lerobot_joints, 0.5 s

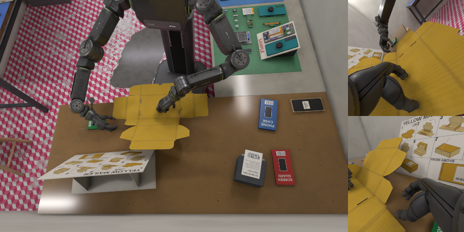R joints 68 27 -70 32 129 -68 -31, 638 -169 29, -37 60 -70, 85 52 0, 32, tips 13 17 105, 20 62 105, 5 62 105, -8 34 56, -18 33 51. L joints 52 43 -65 108 61 -57 -9, 505 86 15, 13 5 -99, -44 90 -2, 60, tips 12 -3 104, 20 -76 105, 6 -76 105, -8 -34 55, -18 -33 50. Torso joints 657. Base. Camera 943 338 1089, -35 -18 -92, -22 97 -11
{"right_j1.pos": 67.5, "right_j2.pos": 26.8, "right_j3.pos": -70.2, "right_j4.pos": 32.0, "right_j5.pos": 129.3, "right_j6.pos": -67.5, "right_j7.pos": -30.6, "right_grip.pos": 40, "right_thumb_x.pos": 12.6, "right_thumb_y.pos": 17.2, "right_thumb_z.pos": 104.6, "right_index_x.pos": 20.2, "right_index_y.pos": 62.1, "right_index_z.pos": 105.1, "right_middle_x.pos": 5.4, "right_middle_y.pos": 61.8, "right_middle_z.pos": 105.5, "right_ring_x.pos": -8.5, "right_ring_y.pos": 33.6, "right_ring_z.pos": 56.0, "right_little_x.pos": -17.6, "right_little_y.pos": 32.6, "right_little_z.pos": 50.5, "left_j1.pos": 51.7, "left_j2.pos": 43.2, "left_j3.pos": -64.6, "left_j4.pos": 107.7, "left_j5.pos": 60.9, "left_j6.pos": -56.6, "left_j7.pos": -9.1, "left_grip.pos": 74, "left_thumb_x.pos": 12.5, "left_thumb_y.pos": -3.4, "left_thumb_z.pos": 104.1, "left_index_x.pos": 19.8, "left_index_y.pos": -75.8, "left_index_z.pos": 105.2, "left_middle_x.pos": 5.6, "left_middle_y.pos": -75.8, "left_middle_z.pos": 105.2, "left_ring_x.pos": -8.1, "left_ring_y.pos": -34.0, "left_ring_z.pos": 55.2, "left_little_x.pos": -18.1, "left_little_y.pos": -32.9, "left_little_z.pos": 49.8, "t1.pos": 657.4, "forward.pos": 0.0, "left.pos": 0.0, "turn_left.pos": 0.0}

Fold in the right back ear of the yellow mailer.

{"right_j1.pos": 70.6, "right_j2.pos": 13.4, "right_j3.pos": -62.1, "right_j4.pos": 11.5, "right_j5.pos": 121.3, "right_j6.pos": -74.0, "right_j7.pos": -37.4, "right_grip.pos": 40, "right_thumb_x.pos": 12.7, "right_thumb_y.pos": 17.5, "right_thumb_z.pos": 104.6, "right_index_x.pos": 19.6, "right_index_y.pos": 62.1, "right_index_z.pos": 105.9, "right_middle_x.pos": 5.4, "right_middle_y.pos": 61.1, "right_middle_z.pos": 105.5, "right_ring_x.pos": -8.5, "right_ring_y.pos": 33.6, "right_ring_z.pos": 56.0, "right_little_x.pos": -18.1, "right_little_y.pos": 32.6, "right_little_z.pos": 50.7, "left_j1.pos": 50.5, "left_j2.pos": 47.3, "left_j3.pos": -63.4, "left_j4.pos": 108.6, "left_j5.pos": 62.2, "left_j6.pos": -55.2, "left_j7.pos": -9.7, "left_grip.pos": 74, "left_thumb_x.pos": 12.2, "left_thumb_y.pos": -2.8, "left_thumb_z.pos": 104.3, "left_index_x.pos": 19.6, "left_index_y.pos": -76.0, "left_index_z.pos": 105.2, "left_middle_x.pos": 5.6, "left_middle_y.pos": -75.9, "left_middle_z.pos": 105.2, "left_ring_x.pos": -8.2, "left_ring_y.pos": -34.0, "left_ring_z.pos": 54.9, "left_little_x.pos": -17.6, "left_little_y.pos": -33.0, "left_little_z.pos": 49.8, "t1.pos": 659.0, "forward.pos": -3.5, "left.pos": -4.7, "turn_left.pos": -2.0}
